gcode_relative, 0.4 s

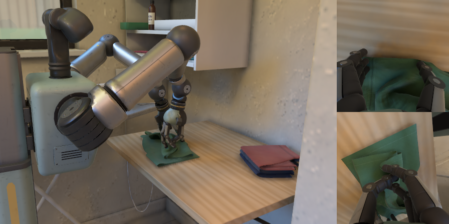R 460 44 52, -18 4 -98, -95 27 18, 0, tips 0 2 140, 23 -13 139, 0 14 151, -23 -14 139. L 561 201 29, 41 10 -90, 10 -99 -7, 112, tips 0 66 145, 23 -64 146, 0 -64 146, -23 -64 147. Camera -87 -996 499, 44 86 -26, 89 -46 1

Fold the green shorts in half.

T1 G91 G1 X-9.3 Y-3.9 Z12.3 A-2.2 B-7.7 C2.6 S0.1
T1 M100 (middle) 0.0 -0.9 -0.3
T2 G91 G1 X0.0 Y0.0 Z0.0 A0.0 B0.0 C0.0 S111.1
